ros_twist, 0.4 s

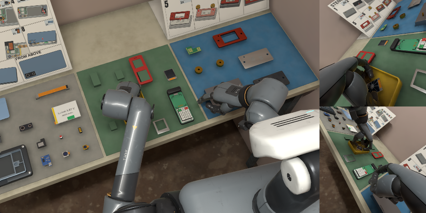R 420 -92 74, 1 1 -100, 82 57 1, 0, tips 35 77 94, 30 110 121, 6 40 65, -13 38 59. L 531 150 10, 1 0 -100, -93 37 0, 19, tips 17 -22 108, 26 -71 109, 6 -44 73, -13 -40 65. Base. Camera -57 234 1087, 46 -14 -88, -24 -97 2

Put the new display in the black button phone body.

right_twist: {linear: {x: 0.000, y: 0.000, z: 0.000}, angular: {x: 0.00, y: 0.00, z: 0.00}}
right_gripper: {position: 0.000}
right_thumb: {thumb_x: 0.000, thumb_y: 0.000, thumb_z: 0.000}
right_index: {index_x: 0.000, index_y: 0.000, index_z: 0.000}
right_middle: {middle_x: 0.000, middle_y: 0.000, middle_z: 0.000}
right_ring: {ring_x: 0.000, ring_y: 0.000, ring_z: 0.000}
left_twist: {linear: {x: 0.027, y: -0.043, z: 0.064}, angular: {x: 0.00, y: 0.00, z: -0.30}}
left_gripper: {position: 0.021}
left_thumb: {thumb_x: 0.002, thumb_y: 0.003, thumb_z: 0.000}
left_index: {index_x: 0.000, index_y: 0.000, index_z: 0.000}
left_middle: {middle_x: 0.000, middle_y: 0.000, middle_z: 0.000}
left_ring: {ring_x: 0.000, ring_y: 0.000, ring_z: 0.000}
cmd_vel: {linear: {x: 0.000, y: 0.000}, angular: {z: 0.000}}
